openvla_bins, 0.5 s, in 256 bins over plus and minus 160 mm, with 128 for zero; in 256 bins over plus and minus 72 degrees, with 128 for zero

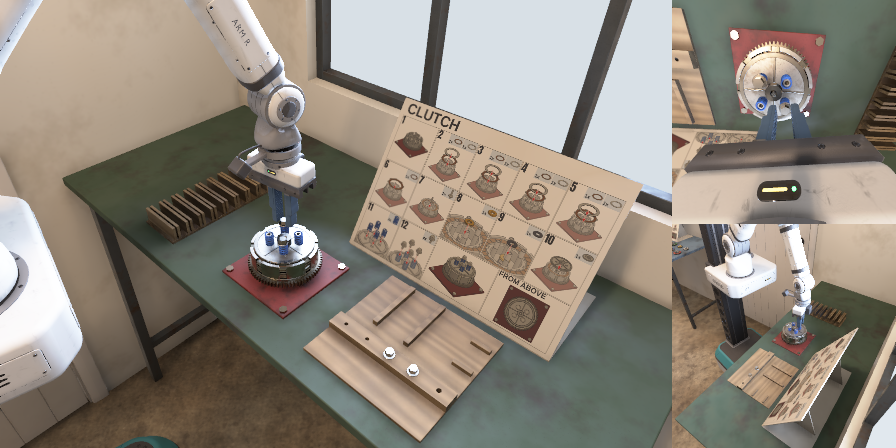R -92 -14 920, -1 78 63, -82 -36 44, 20. Camera 672, 1 -78 -62

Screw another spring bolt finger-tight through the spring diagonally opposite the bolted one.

128 127 128 129 45 62 46
